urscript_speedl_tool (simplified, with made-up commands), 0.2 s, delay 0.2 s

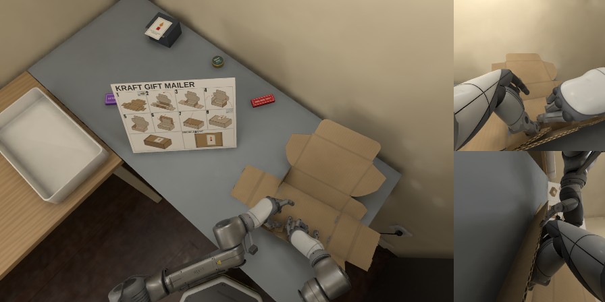R 257 1014 88, 33 75 57, -86 -1 51, 57, tips 10 1 134, 12 101 135, 7 47 79, -11 44 71. L 191 968 127, 72 69 -3, -44 43 -79, 45, tips 12 -9 134, 16 -94 135, 7 -47 81, -11 -44 72. Base. Camera 1026, -1 93 35, 100 2 0

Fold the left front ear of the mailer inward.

right: speedl(in_tool([0.000, 0.000, 0.000, 0.00, 0.00, 0.00]), a=5)
right: rq_move(111)
right: set_thumb([0.000, 0.000, 0.000])
right: set_index([0.000, 0.000, 0.000])
right: set_middle([0.000, 0.000, 0.000])
right: set_ring([0.000, 0.000, 0.000])
left: speedl(in_tool([-0.043, -0.083, -0.080, 0.00, 0.00, 0.00]), a=5)
left: rq_move(139)
left: set_thumb([0.000, 0.000, 0.000])
left: set_index([0.000, 0.000, 0.000])
left: set_middle([0.000, 0.000, 0.000])
left: set_ring([0.000, 0.000, 0.000])
set_base([0.000, 0.000, 0.00])
